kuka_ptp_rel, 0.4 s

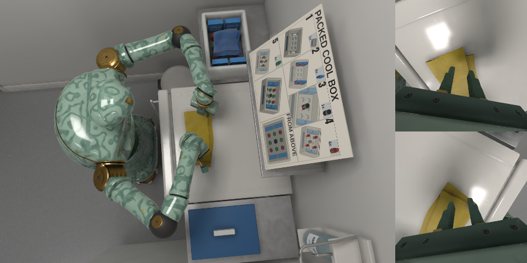R joints 144 38 -111 119 -106 105 -87, 476 -181 78, 9 -18 -98, -78 -62 4, 29. L joints 114 21 -80 98 -120 117 102, 516 31 72, 0 -12 -99, 88 -47 5, 29. Torso joints 156. Base. Camera 470 -306 1277, 1 21 -98, 100 -5 0

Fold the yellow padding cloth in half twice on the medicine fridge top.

R: PTP_REL {A1 -4.25, A2 -0.25, A3 2.00, A4 -5.18, A5 1.36, A6 -1.15, A7 11.56}
L: PTP_REL {A1 -0.15, A2 -0.78, A3 -0.92, A4 0.57, A5 -2.97, A6 3.50, A7 14.13}
